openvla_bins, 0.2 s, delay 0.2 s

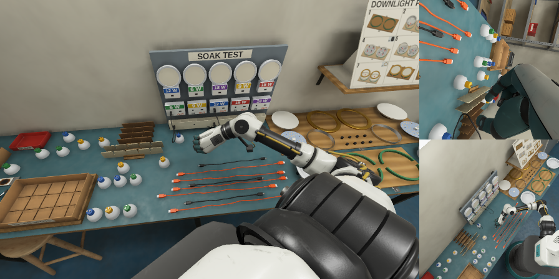R -44 18 709, -57 -2 82, -65 62 -44, 13, tips 15 27 125, 15 67 126, 6 44 74, -10 40 66, -21 39 60. Base. Head -36 50. Camera 717, 0 -64 -77

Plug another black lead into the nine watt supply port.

122 152 116 127 107 107 37 128 128 128 128 128 128 128 128 128 128 128 128 128 128 128 128 128 128 128 128
